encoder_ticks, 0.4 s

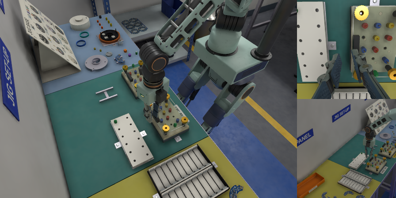R joints -43 34 -34 107 26 47 73, 483 136 110, 0 0 -100, -98 -22 0, 25. Torso joints 353. Base. Camera 724 527 756, -32 -56 -77, -87 49 0
1554,2440,1658,3264,2346,2582,2877,25,353,0,0,2048

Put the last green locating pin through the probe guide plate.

1700,2526,1674,3107,2357,2652,2790,25,353,0,0,2048
